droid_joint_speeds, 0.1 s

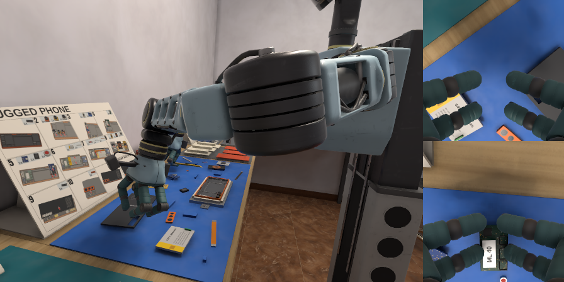R joints 84 30 -103 78 -104 63 -41, 592 -143 23, 26 2 -97, 8 -100 0, 8, tips 19 -13 106, 19 11 105, -19 18 108, -19 -17 108. L joints 74 60 -88 109 -117 86 16, 477 298 55, 16 22 -96, 81 -58 0, 20, tips 19 18 109, 19 -18 109, -19 -19 109, -19 19 109. Torso joints 655. Base. Camera 238 708 326, 20 -96 -21, -97 -21 6

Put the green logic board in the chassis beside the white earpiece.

[0.00, 0.00, 0.00, 0.00, 0.00, 0.00, 0.00, 0.93, 0.000, 0.000, 0.000, 0.000, 0.000, 0.000, 0.000, 0.000, 0.000, 0.000, 0.000, 0.000, 0.00, 0.00, 0.00, 0.00, 0.00, 0.00, 0.00, 0.82, 0.000, 0.000, 0.000, 0.000, 0.000, 0.000, 0.000, 0.000, 0.000, 0.000, 0.000, 0.000, 0.000, 0.000, 0.000, 0.00]
